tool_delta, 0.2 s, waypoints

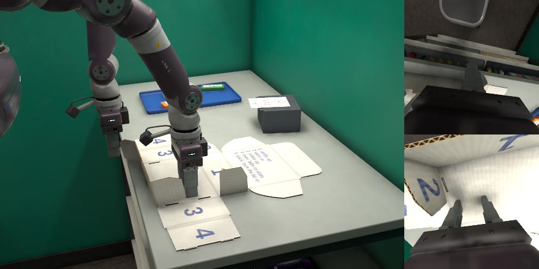R -53 571 922, -1 100 0, -29 0 96, 46. L -246 540 1050, -1 100 0, -29 0 96, 0. Base. Camera 585, -2 43 90, 100 4 0

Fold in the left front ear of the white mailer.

R499500511500500500501 L491505517500500500500 B500500500
